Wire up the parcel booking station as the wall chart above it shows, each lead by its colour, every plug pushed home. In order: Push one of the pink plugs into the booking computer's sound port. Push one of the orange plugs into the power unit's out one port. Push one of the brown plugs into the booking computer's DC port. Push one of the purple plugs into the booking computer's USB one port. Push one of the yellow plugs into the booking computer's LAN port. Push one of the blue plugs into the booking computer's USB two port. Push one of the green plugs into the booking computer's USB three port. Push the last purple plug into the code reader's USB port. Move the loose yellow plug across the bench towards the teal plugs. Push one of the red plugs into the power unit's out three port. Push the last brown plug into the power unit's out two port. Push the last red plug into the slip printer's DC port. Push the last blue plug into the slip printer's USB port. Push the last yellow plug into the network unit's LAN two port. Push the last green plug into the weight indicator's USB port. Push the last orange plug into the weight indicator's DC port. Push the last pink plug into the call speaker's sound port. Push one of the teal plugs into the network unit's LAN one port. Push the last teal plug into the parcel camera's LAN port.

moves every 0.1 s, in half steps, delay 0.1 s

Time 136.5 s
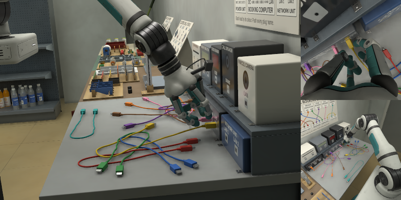C514 R526572525549587504416548475039t500528600i523491647m516524647r485521648l478493648e427455565

R488488504486474503500l499500499
Rr499501500
Rm501500500r499501500
hold
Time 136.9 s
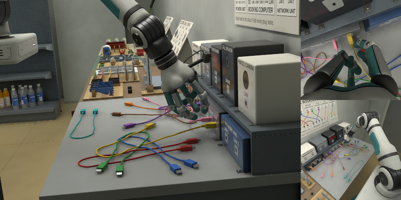C514 R525571525547588504419545463040t500528600i523492647m516523647r484523647l477493647e426454565

R492494503493484501500
R487488506482464501500
R480486507473446502500
R477486510466434504500
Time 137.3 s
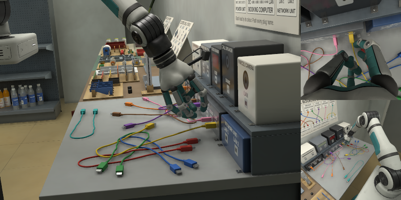C514 R523570526545589505430539440040t500528600i523492647m516523647r484523647l477493647e425452566

R473490513465428505500
R473492513466426504500
R473494513468426504500
R473494513468426504500
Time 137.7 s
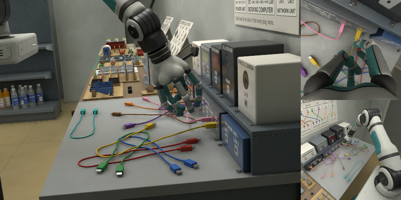C514 R517568528540591505472518406040t500528600i523492647m516523647r484523647l477493647e424448567

R472496515470424505500
R472498515470424505500
R473496513472424504500
R475494514472424504500
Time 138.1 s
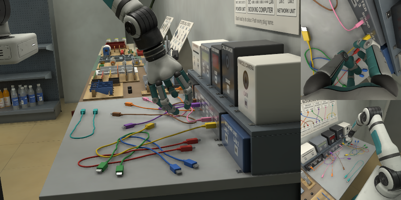C514 R512568531535594506527496404040t500528600i523492647m516523647r484523647l477493647e422445569

R472498515474424505500
R472498515474422505500
R473496513476422505500
R473496513476422505500
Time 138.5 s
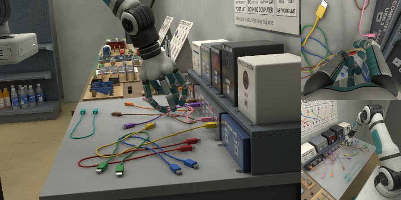C514 R506568534528596506575482436040t500528600i523492647m516523647r484523647l477493647e421442570

R473496513479422504500
R474496515479422504500
R474496515481422505500
R472498515481420505500
